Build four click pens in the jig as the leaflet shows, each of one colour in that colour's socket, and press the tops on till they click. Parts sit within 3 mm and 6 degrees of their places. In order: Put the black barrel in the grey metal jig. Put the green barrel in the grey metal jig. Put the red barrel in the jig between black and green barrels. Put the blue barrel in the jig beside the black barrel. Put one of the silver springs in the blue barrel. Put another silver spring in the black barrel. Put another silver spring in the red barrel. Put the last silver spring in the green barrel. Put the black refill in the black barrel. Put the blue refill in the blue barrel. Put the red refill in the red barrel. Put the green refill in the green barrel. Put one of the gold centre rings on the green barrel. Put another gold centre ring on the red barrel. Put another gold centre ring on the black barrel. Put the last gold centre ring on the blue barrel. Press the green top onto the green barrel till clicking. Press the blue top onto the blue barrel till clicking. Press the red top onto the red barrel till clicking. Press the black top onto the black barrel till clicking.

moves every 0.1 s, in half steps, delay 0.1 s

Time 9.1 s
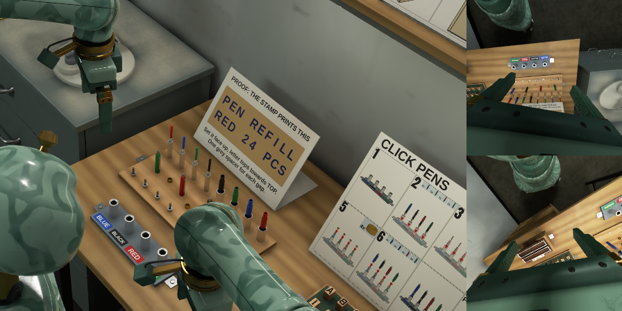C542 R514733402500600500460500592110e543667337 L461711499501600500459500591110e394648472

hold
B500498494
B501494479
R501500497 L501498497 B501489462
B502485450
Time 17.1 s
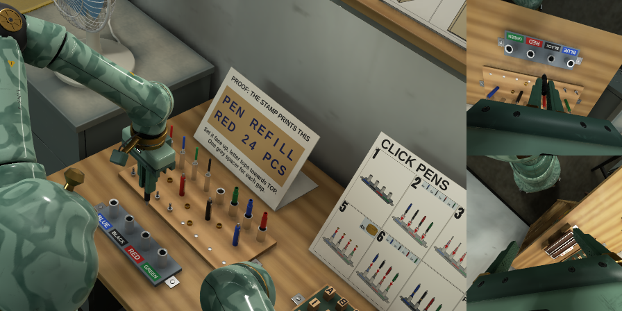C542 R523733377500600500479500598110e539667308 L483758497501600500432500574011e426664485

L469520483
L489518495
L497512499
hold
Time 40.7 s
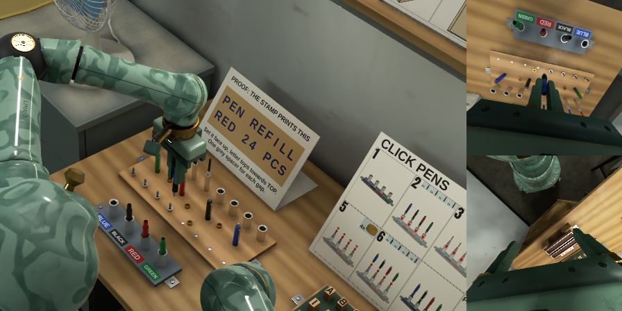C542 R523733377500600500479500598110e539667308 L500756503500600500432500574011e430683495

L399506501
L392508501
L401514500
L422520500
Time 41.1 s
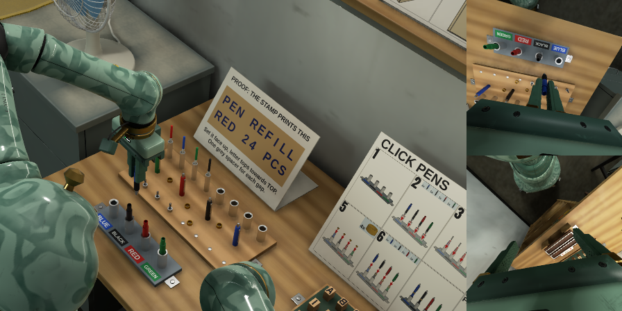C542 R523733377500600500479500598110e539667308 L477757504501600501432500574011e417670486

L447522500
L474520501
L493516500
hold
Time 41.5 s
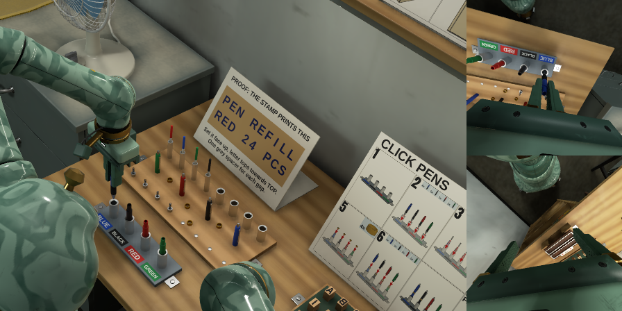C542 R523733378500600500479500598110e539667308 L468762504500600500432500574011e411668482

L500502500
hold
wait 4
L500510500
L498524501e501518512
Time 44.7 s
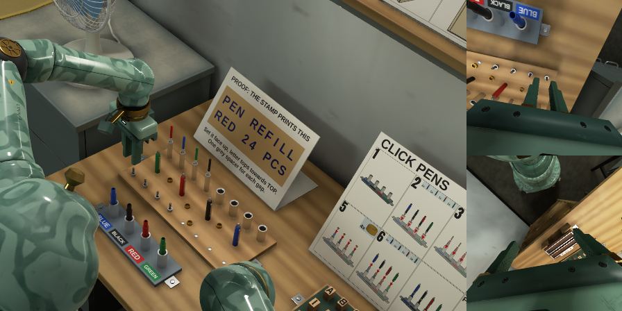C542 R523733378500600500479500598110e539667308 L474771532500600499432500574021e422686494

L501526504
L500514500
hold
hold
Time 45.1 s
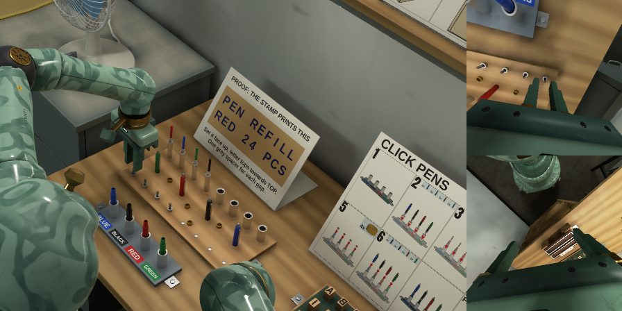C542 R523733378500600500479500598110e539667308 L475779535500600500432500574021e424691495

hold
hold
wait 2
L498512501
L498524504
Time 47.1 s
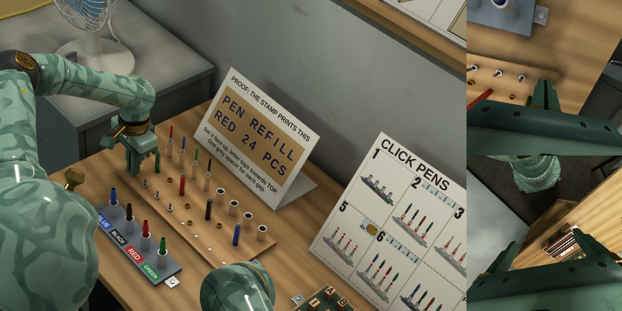C542 R523733378500600500479500598110e539667308 L474783536500600500432500574004e425693496

L496438481
L492432464
L487432446
L485438433e461444468
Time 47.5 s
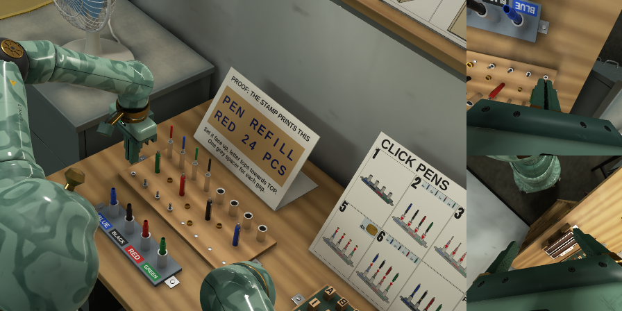C542 R523733378500600500479500598110e539667308 L474771532500600501432500574004e421684493

L482446425
L482458420
L482468418
L486484430
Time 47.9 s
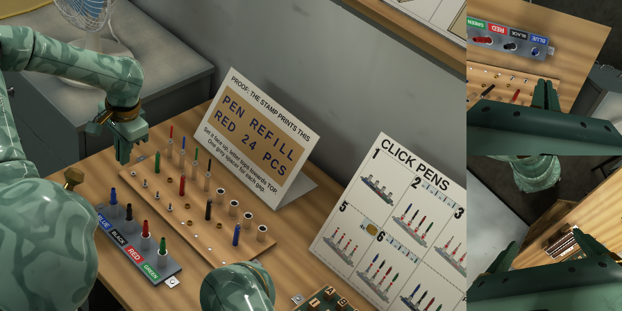C542 R523733378500600500479500598110e539667308 L470759516500600501432499574004e413672485

L488500447
L494512470
L498516489
L499512498
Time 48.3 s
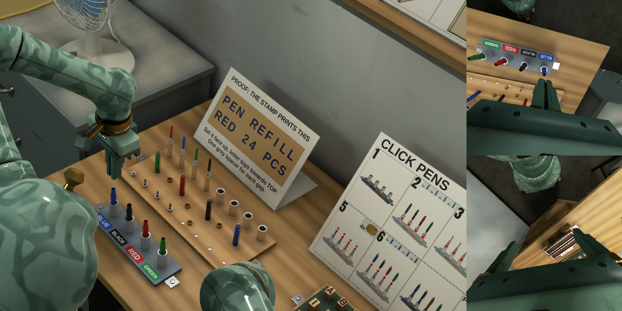C542 R523733377500600500479500598110e539667308 L468758505500600500432500574004e410667481

hold
hold
hold
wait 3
L499510498
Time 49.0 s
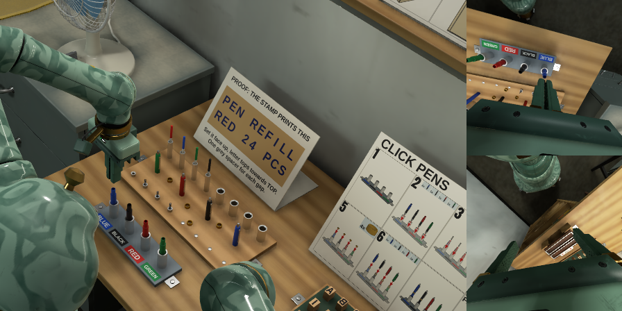C542 R523733378500600500479500598110e539667308 L468760504500600500432500574004e410667481

L497518499
L497518499
L498512501
L499508498
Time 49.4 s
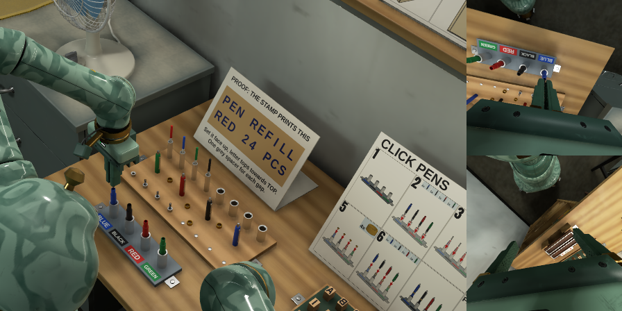C542 R523733378500600500479500598110e539667308 L468763504500600500432500574004e411668482

L499506498
L500508500
L500512500
hold
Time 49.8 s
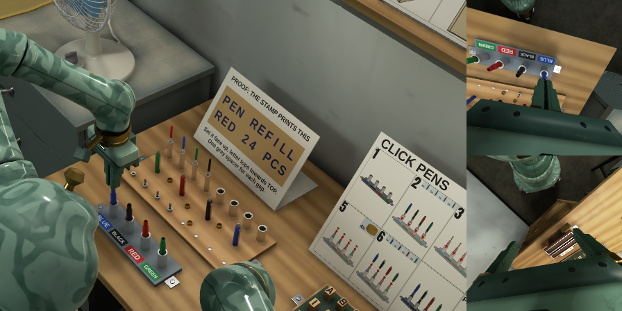C542 R523733378500600500479500598110e539667308 L468765504500600500432500574004e411669483

hold
hold
L499500498500500500518
hold
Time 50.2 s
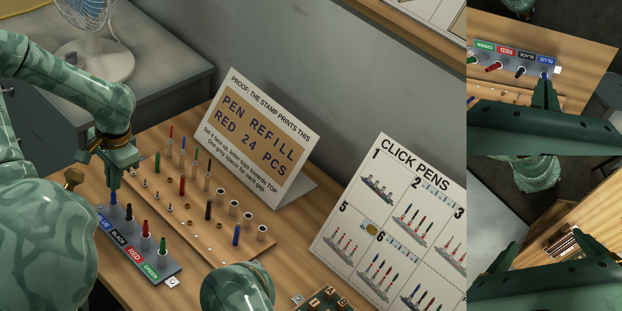C542 R523733378500600500479500598110e539667308 L468766504500600500432500574004e411670483

hold
hold
L500498500
hold
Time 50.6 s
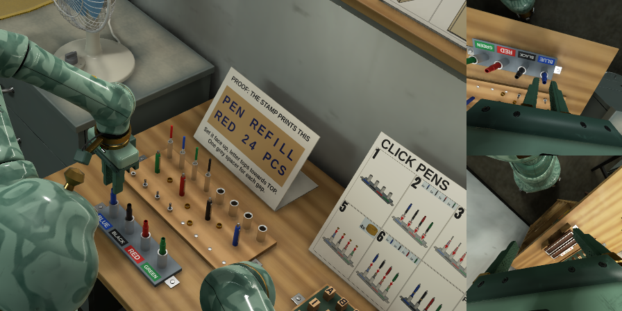C542 R523733378500600500479500598110e539667308 L468766504500600500432500574022e411670484

hold
hold
L498490501e493502497
L501480504
L512480518
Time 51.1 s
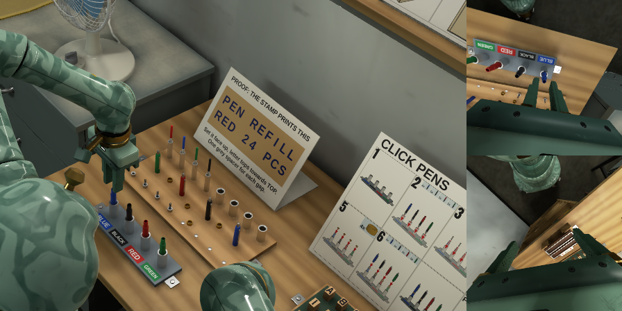C542 R523733378500600500479500598110e539667308 L468764505500600500432500574022e411670483

L526488538
L539504561
L548522574
L547540572
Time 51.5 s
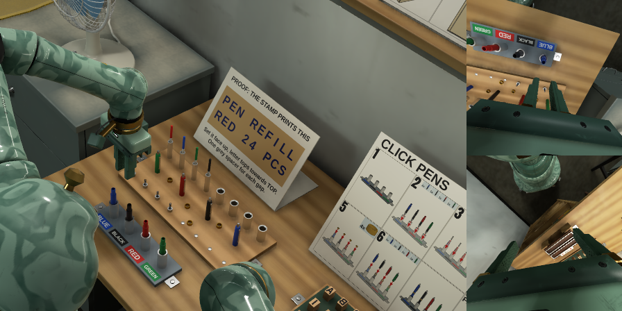C542 R523733377500600500479500598110e539667308 L474763514500600499432500574022e414673487

L541550564
L529554546
L515552526
L507538510
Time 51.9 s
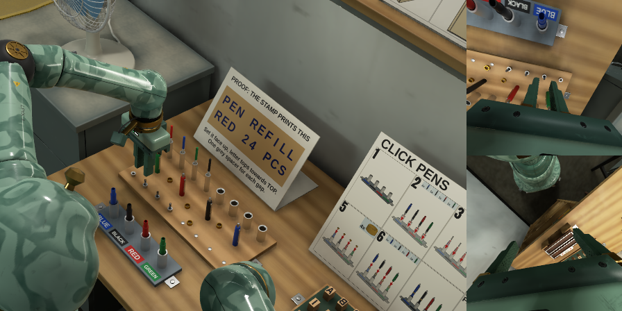C542 R523733378500600500479500598110e539667308 L482774526500600499432501574022e424687494

L502524503
L498512501
hold
hold
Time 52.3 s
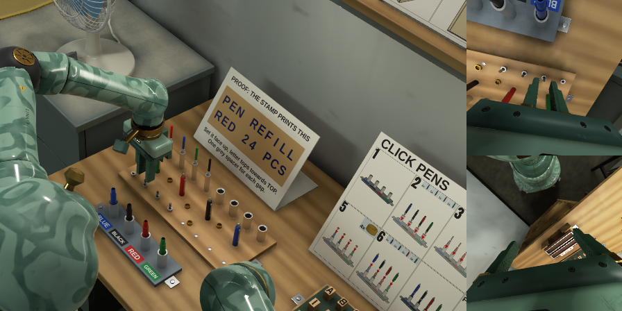C542 R523733378500600500479500598110e539667308 L482779527500600500432500574022e426691496

hold
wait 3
L501512497
L501524497
L500526500
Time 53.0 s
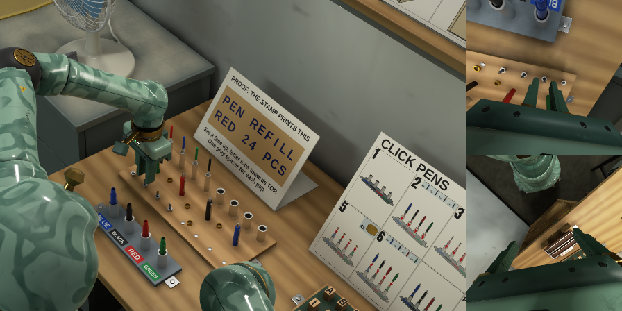C542 R523733377500600500479500598110e539667308 L482781527500600500432500574022e426692496

L500516500
L499508498
hold
hold
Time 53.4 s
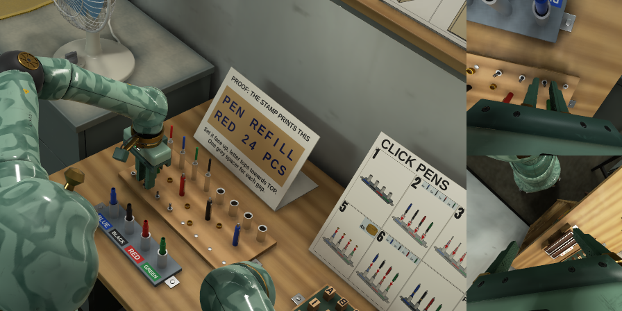C542 R523733378500600500479500598110e539667308 L482784527500600500432500574022e427694496

L500500500500500500478
hold
hold
hold
hold
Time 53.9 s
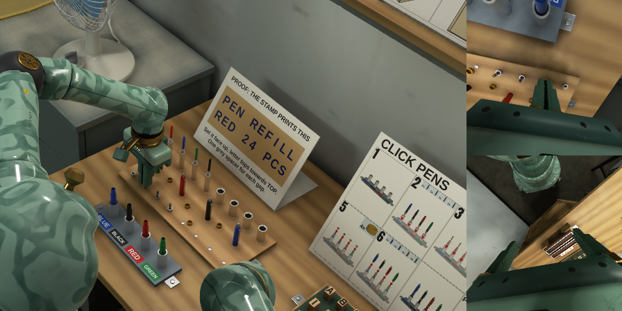C542 R523733378500600500479500598110e539667308 L482784527500600500432500574004e427694496

hold
L499482498
L499464498
L499446491
L496436481
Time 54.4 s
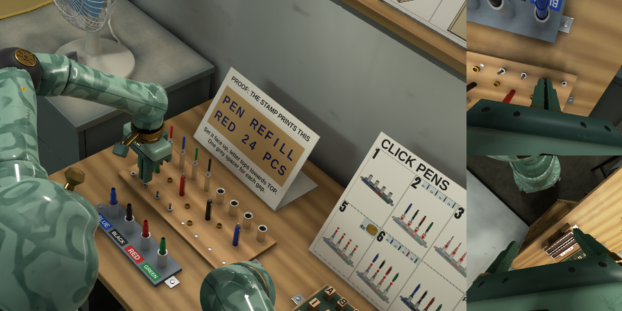C542 R523733378500600500479500598110e539667308 L482780527500600500432500574004e426692496

L492432460e470452482
L491432441e467448477
L489438427
L487448421
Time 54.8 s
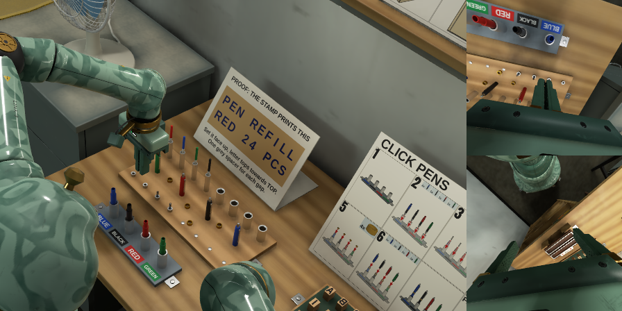C542 R523733378500600500479500598110e539667308 L481765517500600501432500574004e420682492

L487458417
L487468414
L490484425
L490502444e492490491
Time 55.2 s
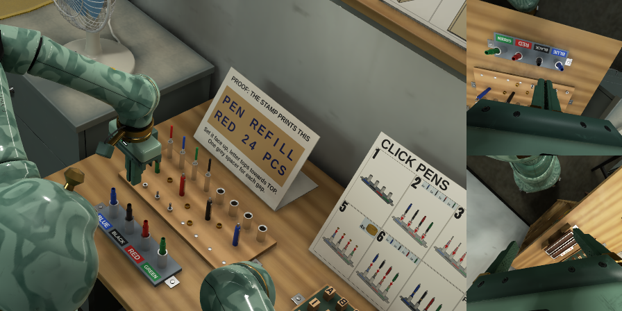C542 R523733377500600500479500598110e539667308 L478757499500600501432500574004e415671486

L494514470e496504501
L499516491500500500500
L501512497
hold
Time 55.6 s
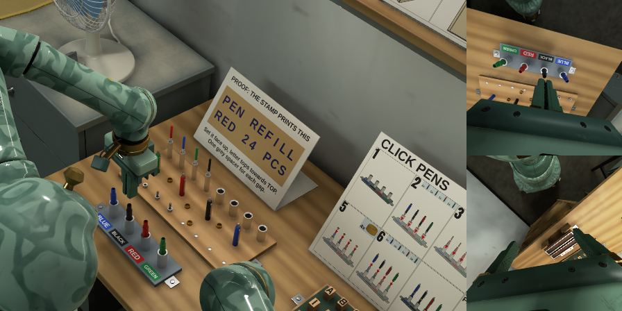C542 R523733378500600500479500598110e539667308 L477760494500600500432500574004e414670485

hold
hold
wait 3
L498508501
L497518502
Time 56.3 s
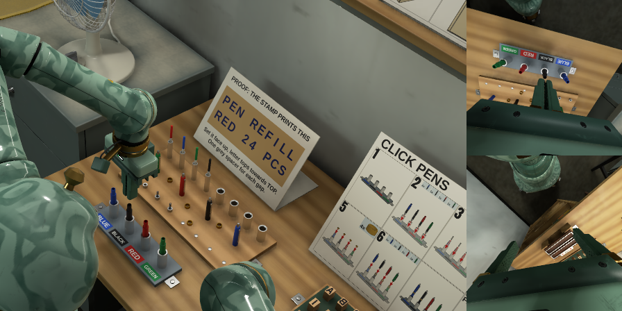C542 R523733378500600500479500598110e539667308 L477760494500600500432500574004e414670485

L497518502
L499512498
L499508498
L499506498
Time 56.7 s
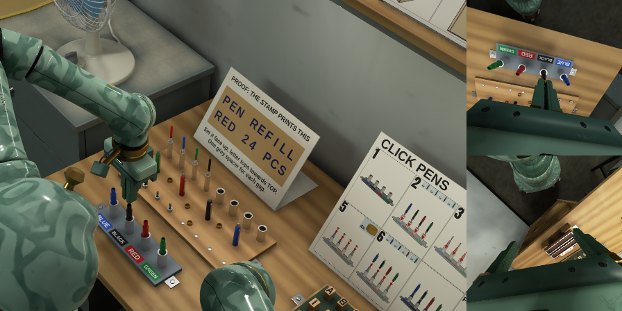C542 R523733378500600500479500598110e539667308 L477763494500600500432500574004e415671486

L500510500
L500512500
hold
hold
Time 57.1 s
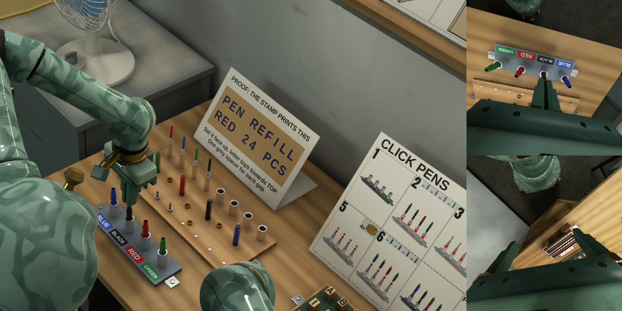C542 R523733378500600500479500598110e539667308 L477765494500600500432500574004e416672487

L499500498
hold
L500500500500500500518
hold
hold
